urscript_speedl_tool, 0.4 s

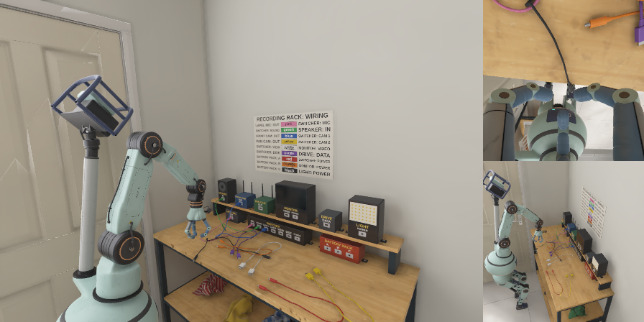R -246 540 1123, -4 99 -14, 44 -11 -89, 34, tips 0 -26 133, 22 12 133, -22 12 132. Base. Camera 628, -1 15 99, 100 5 0

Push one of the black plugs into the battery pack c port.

speedl(in_tool([-0.001, 0.006, 0.020, 0.03, 0.01, 0.06]), a=5)
rq_move(196)
set_thumb([0.000, 0.005, 0.000])
set_index([-0.003, 0.000, 0.000])
set_middle([0.003, 0.000, 0.000])
set_base([0.000, 0.000, 0.000])
